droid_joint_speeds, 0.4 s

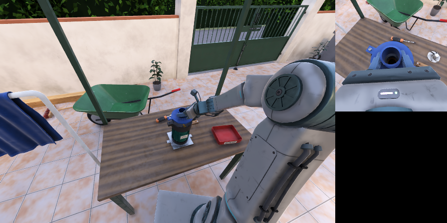R joints 26 15 29 125 74 32 63, 541 139 263, 43 62 -66, 82 -57 1, 52. Torso joints 472. Base. Head 7 42. Camera 7 160 750, 73 9 -67, 12 -99 0

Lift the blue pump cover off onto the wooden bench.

[-0.14, -0.39, -0.02, -0.19, -0.45, 0.25, 0.81, 0.62, 0.000, 0.000, 0.000, 0.000, 0.00, 0.00]
